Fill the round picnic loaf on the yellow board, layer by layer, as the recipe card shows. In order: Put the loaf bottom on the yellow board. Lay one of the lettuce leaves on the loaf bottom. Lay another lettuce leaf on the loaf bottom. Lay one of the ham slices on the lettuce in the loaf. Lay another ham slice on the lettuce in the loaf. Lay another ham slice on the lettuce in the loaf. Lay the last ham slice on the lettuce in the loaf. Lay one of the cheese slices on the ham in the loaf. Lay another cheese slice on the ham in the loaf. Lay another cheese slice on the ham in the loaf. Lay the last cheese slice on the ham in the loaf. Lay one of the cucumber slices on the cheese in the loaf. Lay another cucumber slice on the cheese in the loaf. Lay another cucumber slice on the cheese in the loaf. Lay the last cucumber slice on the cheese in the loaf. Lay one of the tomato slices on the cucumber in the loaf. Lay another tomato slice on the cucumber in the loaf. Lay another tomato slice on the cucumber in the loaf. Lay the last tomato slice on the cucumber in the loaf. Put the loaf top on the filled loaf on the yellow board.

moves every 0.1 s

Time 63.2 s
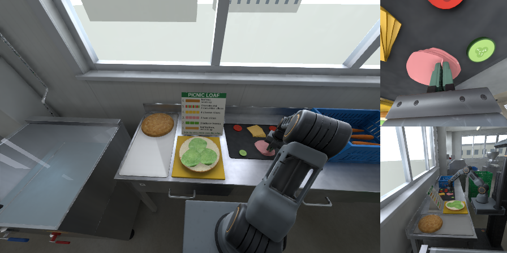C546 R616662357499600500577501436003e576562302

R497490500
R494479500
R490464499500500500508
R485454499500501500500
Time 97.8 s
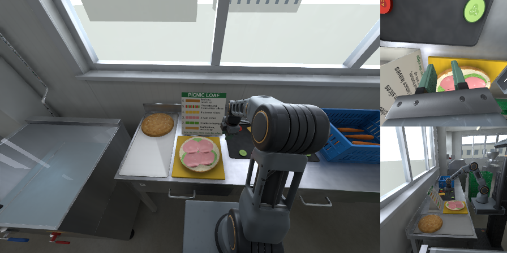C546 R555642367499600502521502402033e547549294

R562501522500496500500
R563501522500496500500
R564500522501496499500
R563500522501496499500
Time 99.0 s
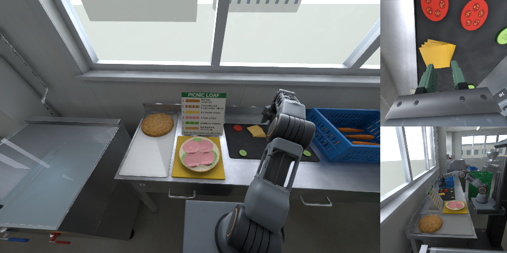C546 R616643389499600502535502406033e576576315

hold
R499502500
R496512499500501500500
R492523497500502500500
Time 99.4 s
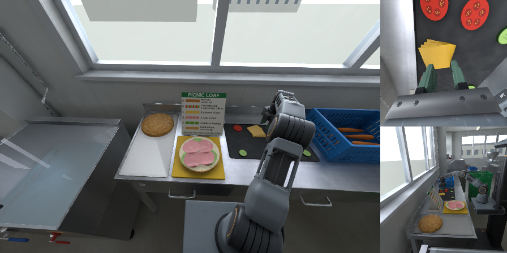C546 R615645388499600502534502406033e576576315

R491531496500502500500
R492532497501502500500
R495529498
R498524499
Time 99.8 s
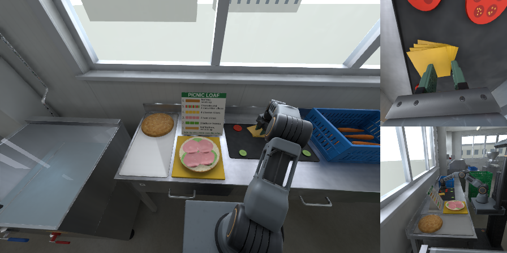C546 R612658387499600503532503405033e575577316

R499515500
R500507500
R500504500
hold
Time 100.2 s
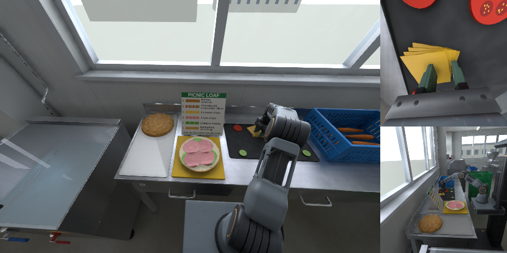C546 R612662387499600503532504405033e576578317

hold
R500504500499500500490
R499504502
R498503505499500500480
R498503506
R498504506499500500478
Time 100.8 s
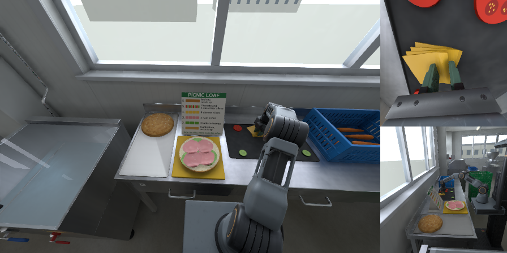C546 R611662389499600503532503405020e575580318

R498504505
R499504504
hold
hold
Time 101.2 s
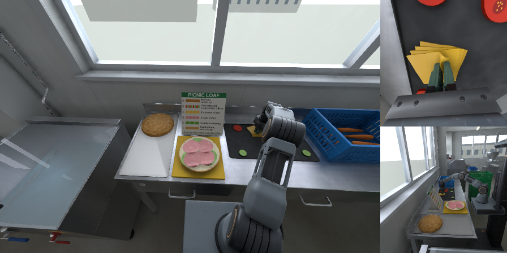C546 R611662391499600502532503405007e575581319

R499503501500500500497
R499503501500500500505
hold
hold
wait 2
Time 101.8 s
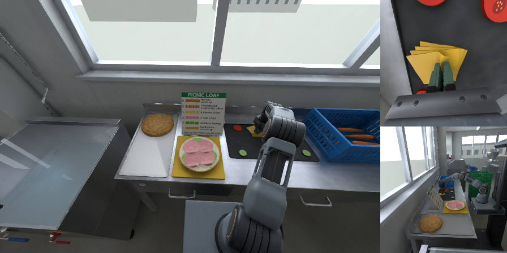C546 R611662390499600503532503405005e575581319

R497491499
R493481498
R487467494500501500500
R480459490500503500500
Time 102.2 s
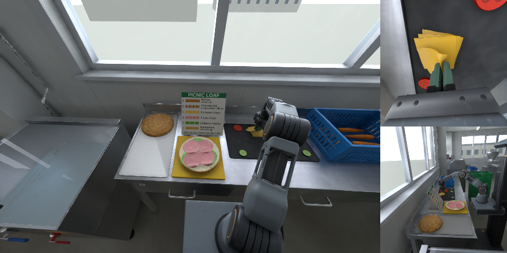C546 R606651388499600503530503405004e572575316

R468461485500506500500
R457472480499510501500
R449483476499514501500
R444491474500516501500
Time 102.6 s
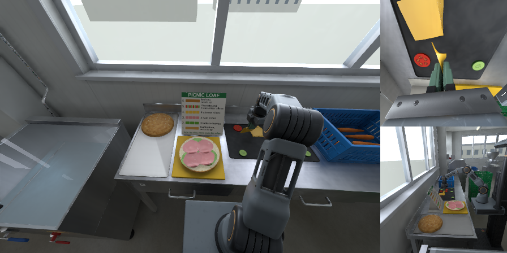C546 R587641379499600503514503401004e562559306

R442494474500516500500
R443494474499516500500
R443494474499516501500
R442494474500516501500
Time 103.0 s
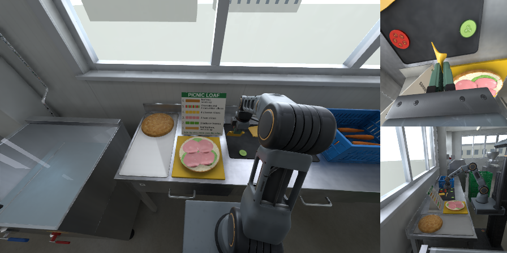C546 R562638367501600503490503401004e550549294

R442494474500516501500
R442495474500516501500
R443495474500516501500
R443495474500515501500
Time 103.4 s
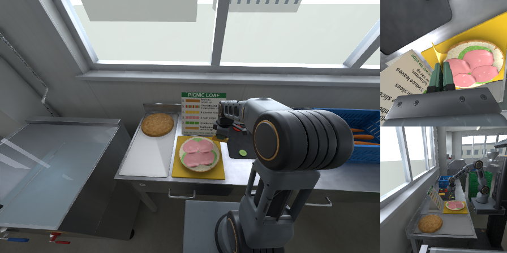C546 R537636356501600503467504406004e542544282

R448499471499513501500
R455505467499510501500
R466513465500506501500
R476520466
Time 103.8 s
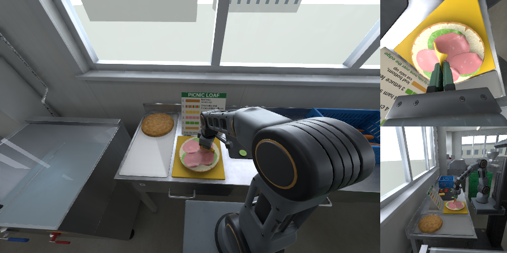C546 R520639341501600503455504411004e539542273

R482525468
R485525471
R488521477
R492515484
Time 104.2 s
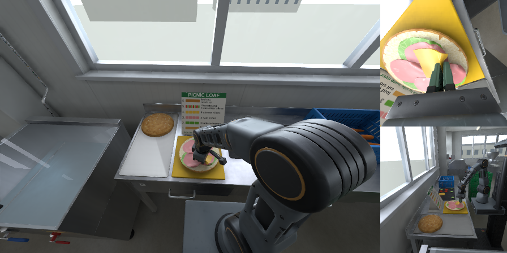C546 R514649330501600503455503411004e538541271

R496508491
hold
hold
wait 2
R500500500500500500529
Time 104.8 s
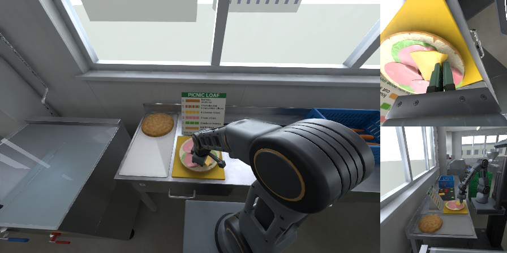C546 R513650328501600503455503411004e537541271

hold
hold
hold
hold
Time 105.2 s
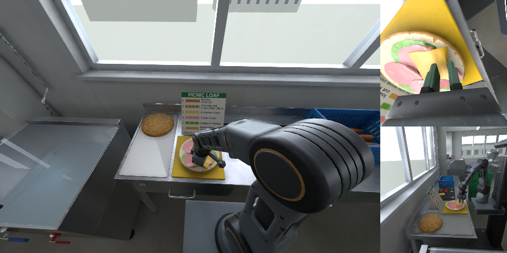C546 R513650328501600503455503411025e537541271

hold
hold
hold
hold
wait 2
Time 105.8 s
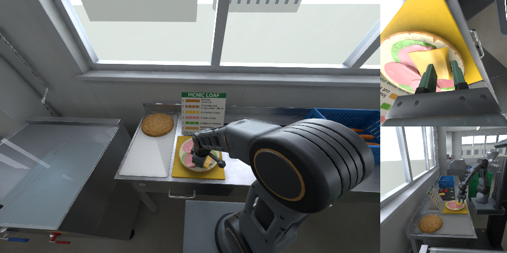C546 R513650328501600503455503411033e537541271

R502488501
R507478504
R526483514500497500500
R544494525499493500500
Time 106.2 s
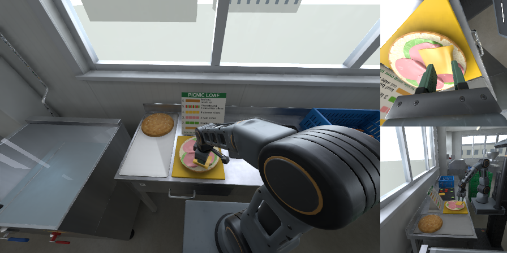C546 R518644331501600503457503410033e540541268

R554500531499491500500
R557500532500490499500
R558500532500489499500
R557501532500489499500
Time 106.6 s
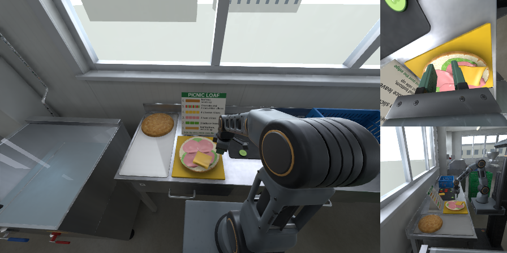C546 R542644345500600502471502404033e543542277

R557501532501489499500
R557500531501489499500
R557500531500489499500
R556501532500489499500
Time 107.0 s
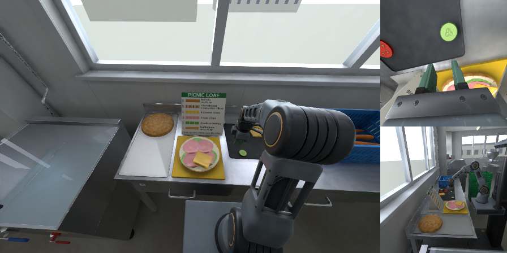C546 R567644359499600502487502401033e551547289

R556501532500489499500
R557500532500489499500
R557500532500489499500
R557501532500489499500
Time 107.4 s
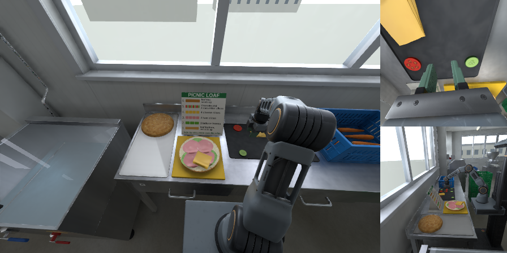C546 R591644373499600502503502400033e562556302

R555501531500489499500
R550501528500490499500
R538501521501493500500
R525501514501495500500
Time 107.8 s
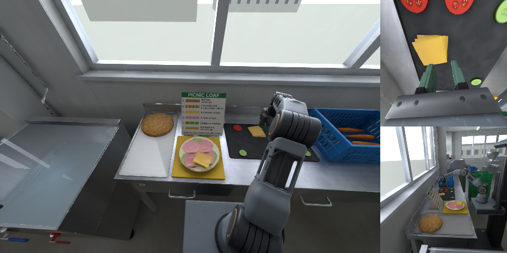C546 R612644385498600502517502402033e573571312

R512501507
R503501503
hold
hold
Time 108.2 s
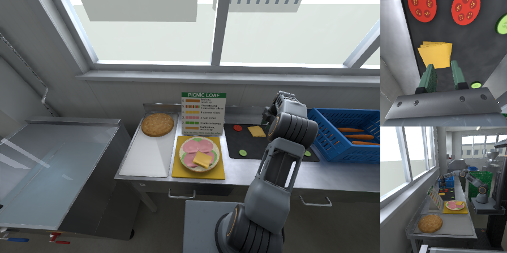C546 R615644387499600502520503402033e575574314

R500502500
R496512500
R492524500
R491531500500501500500
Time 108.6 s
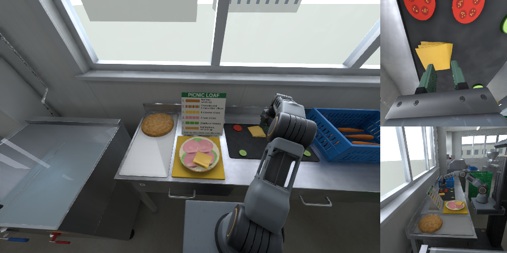C546 R614649387499600502519503402033e575575314

R492533500
R496529499
R498523499
R500515500
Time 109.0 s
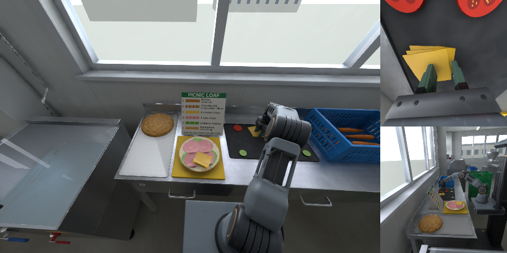C546 R611662386499600502519503402033e575578317

R500507500
R500506500
R500505500499500500500
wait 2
R500504501499500500490
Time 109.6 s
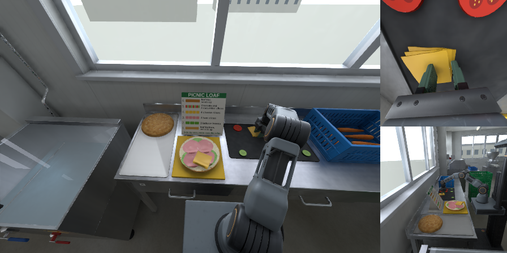C546 R612662387499600503519503402033e575578317

R499504504
R499504506499500500480
R499503507
R499503506499500500490
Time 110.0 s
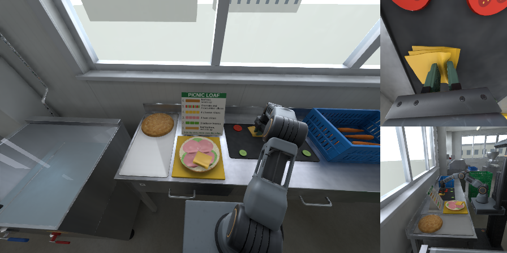C546 R611662389499600503519503402014e575580318

R499504505499500500491
R499503503499500500493
hold
hold
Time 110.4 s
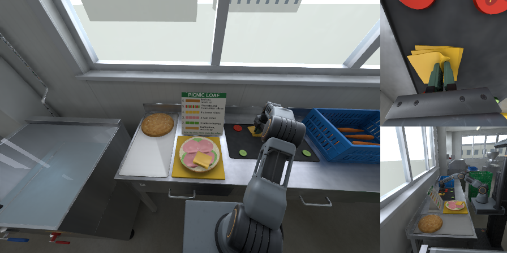C546 R611662390499600502519503402007e575581319

R500504499
hold
R500504500500500500497
hold
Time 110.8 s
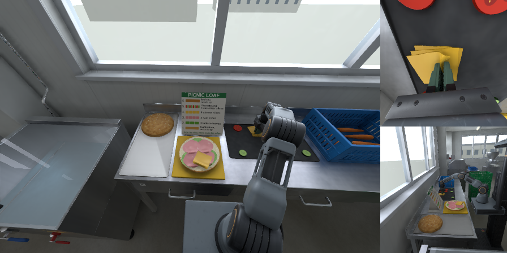C546 R611662391499600503518503402005e575581319

hold
hold
R497490499
R492478497499500500506
R483464494499501500508
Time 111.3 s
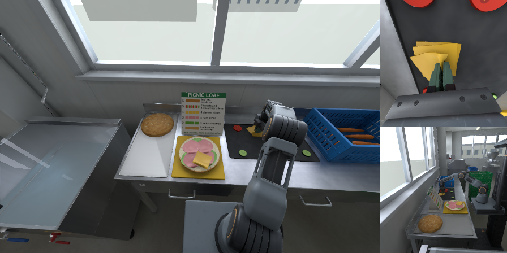C546 R609658390499600503518503402004e574578317

R475456491500502500500
R461463487500505500500
R447474483500509500500
R439485481499512501500
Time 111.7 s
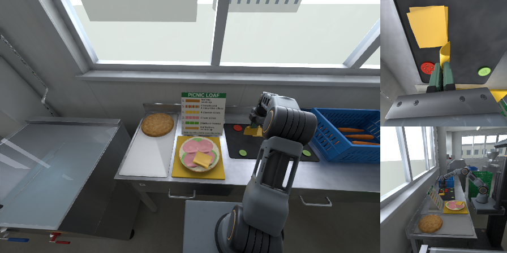C546 R593643384500600503510503401005e564563309

R437491481499513501500
R436494481500513501500
R435494480500513501500
R434494480500513501500
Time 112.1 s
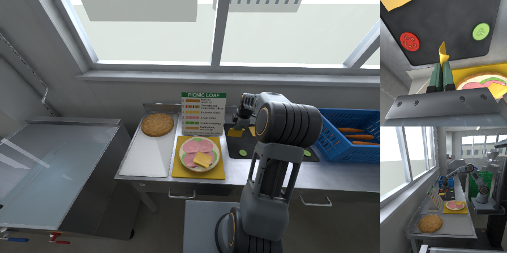C546 R565639375500600503491503400005e551552299

R435494481500513501500
R435494480500512501500
R435494480499512501500
R435494481499513501500
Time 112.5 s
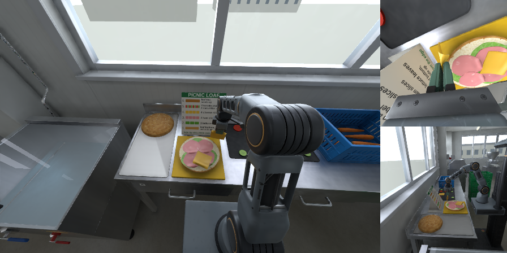C546 R537637366501600503473503404005e541547290

R436494481500512501500
R438496477500511501500
R443501474500510501500
R457511468
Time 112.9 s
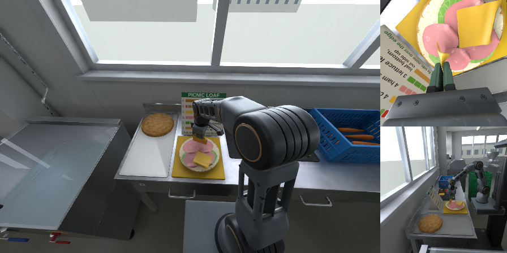C546 R510635356501600503457503410004e534545284

R471519464500502501500
R480524465
R483526468
R486523475
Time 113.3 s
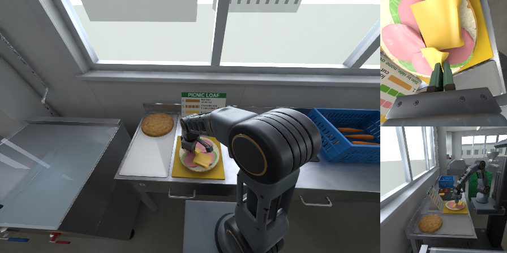C546 R500645341501600503455503411005e531544280

R490517482
R495509490
hold
hold
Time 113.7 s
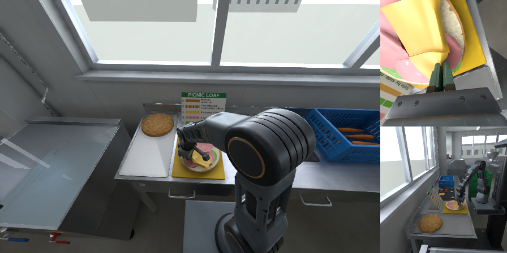C546 R497650336500600503455503411005e530544280

hold
R500500500500500500529
hold
hold
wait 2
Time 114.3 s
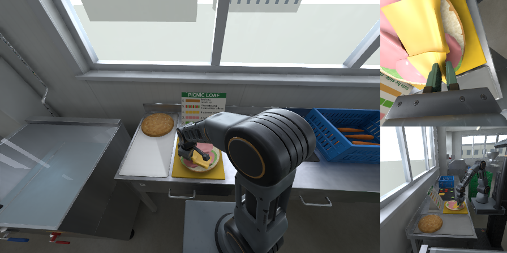C546 R497650336500600503455503411018e530544280

hold
hold
hold
hold
hold
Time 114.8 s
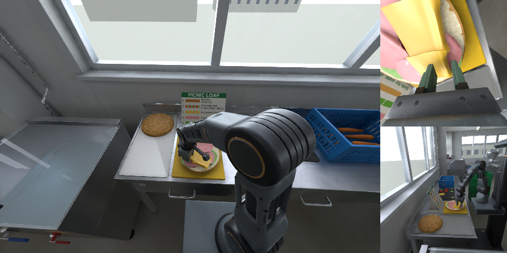C546 R497650336500600503455503411034e530544280

R509491504
R521484509500499500500
R539486516500496500500
R553492522499493499500
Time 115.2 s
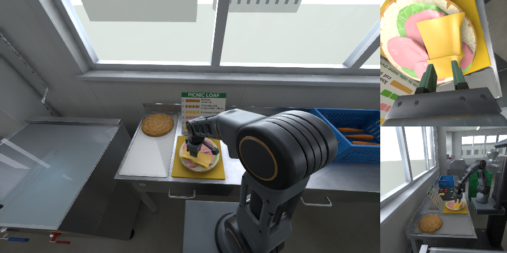C546 R510645341500600502459502409034e534543278

R560497525499492499500
R562499525500492499500
R564500526500492499500
R564500526500491499500
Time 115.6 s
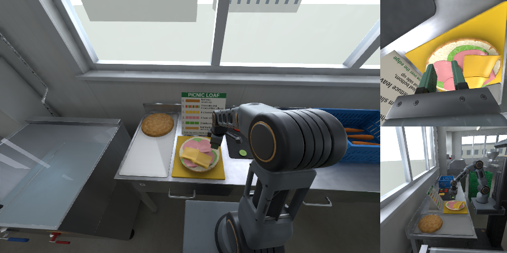C546 R537644352500600502470502405034e541544282

R563501526500491499500
R563501526500492499500
R563500526500492499500
R563500526500491499500
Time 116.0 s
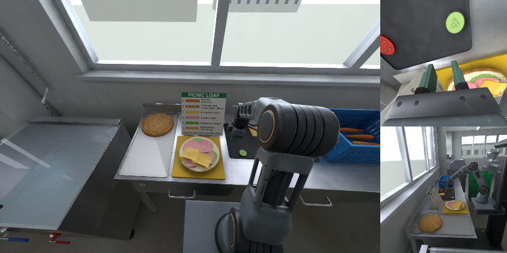C546 R564644364500600501483501401034e549548292

R563501526500491499500
R563501526500492499500
R563501526500492499500
R562500526500491500500
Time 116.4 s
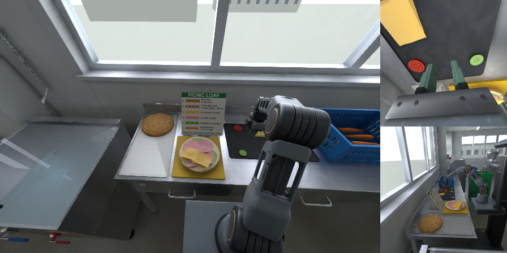C546 R588644374500600501494501400034e561556302

R561500526500491500500
R557501523500493499500
R544501518501494499500
R530501512501496499500
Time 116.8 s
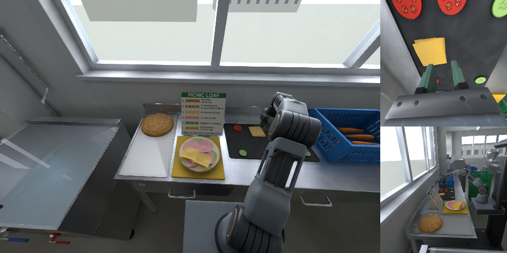C546 R613644384499600501506502400034e573570312

R515501506
hold
R500500501
hold
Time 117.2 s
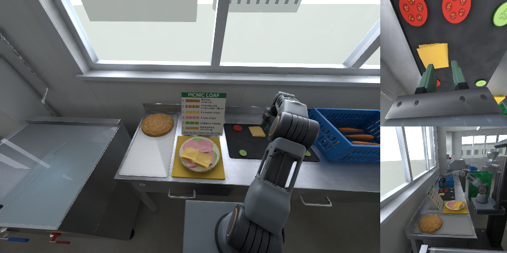C546 R615644385500600502507502400034e575573313

R499502501
R496513501500499500500
R493524501
R492530501500499500500
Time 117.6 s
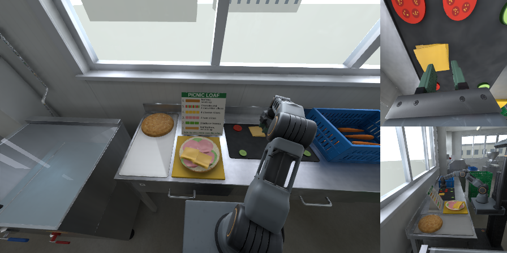C546 R613651386500600502508502400034e575574314

R493532501
R496529501
R498523501
R499515499
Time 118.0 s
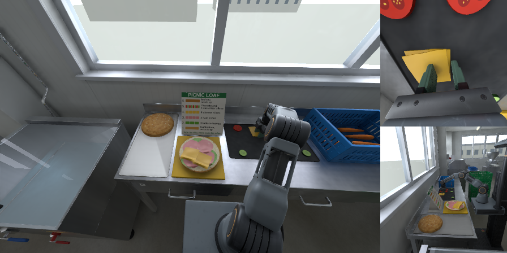C546 R612663386500600502508502400033e575578317

R500507500
hold
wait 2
R500504501499500500490
R500504503
